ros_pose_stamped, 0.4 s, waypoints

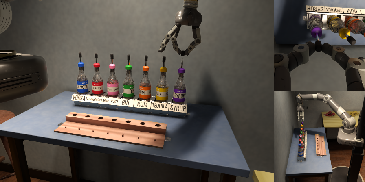R 726 -250 314, -2 7 -100, -29 95 8, 10, tips 0 -19 175, 30 95 176, 0 14 178, -30 94 176. Camera -139 -516 406, 82 48 -31, 51 -86 1
pose: {position: {x: 0.7257, y: -0.2503, z: 0.3139}, orientation: {x: 0.149, y: -0.988, z: -0.038, w: 0.004}}
gripper: {position: 0.0098}
thumb: {thumb_x: 0.0000, thumb_y: -0.0194, thumb_z: 0.1754}
index: {index_x: 0.0303, index_y: 0.0952, index_z: 0.1760}
middle: {middle_x: 0.0000, middle_y: 0.0137, middle_z: 0.1779}
ring: {ring_x: -0.0303, ring_y: 0.0943, ring_z: 0.1762}

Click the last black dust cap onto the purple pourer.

pose: {position: {x: 0.7255, y: -0.2510, z: 0.2944}, orientation: {x: 0.149, y: -0.987, z: -0.051, w: 0.005}}
gripper: {position: 0.0000}
thumb: {thumb_x: 0.0000, thumb_y: 0.0141, thumb_z: 0.1573}
index: {index_x: 0.0303, index_y: 0.0992, index_z: 0.1746}
middle: {middle_x: 0.0000, middle_y: -0.0331, middle_z: 0.1463}
ring: {ring_x: -0.0303, ring_y: 0.0988, ring_z: 0.1742}
